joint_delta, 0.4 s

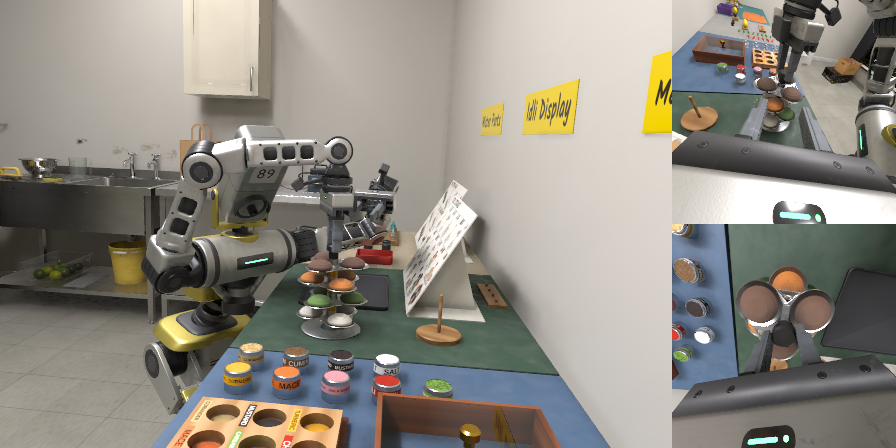R joints 154 -1 -129 68 -20 94 168, 392 -1 197, 0 0 -100, -86 52 0, 33. L joints 110 88 -65 124 -34 55 -22, 320 177 238, 35 -89 -27, -93 -37 0, 45. Torso joints 190. Base. Camera 1157 -810 441, -68 72 -17, 72 69 4

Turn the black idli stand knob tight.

R500501501502499498496511 B500500500
